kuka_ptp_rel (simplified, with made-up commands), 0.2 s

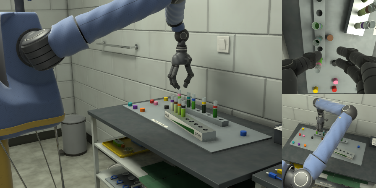R joints 117 23 -121 91 -70 25 -17, 837 -126 163, -2 -1 -100, -99 13 2, 32, tips 0 -28 176, 15 26 178, -15 26 178. Torso joints 629. Camera -297 -1522 523, 52 83 -22, 84 -54 -3

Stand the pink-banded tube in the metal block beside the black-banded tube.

PTP_REL {A1 -1.21, A2 -3.90, A3 -0.06, A4 -4.49, A5 0.59, A6 0.77, A7 -0.92}
GRIP(31.9)
SET_torso({t1 -1.9})
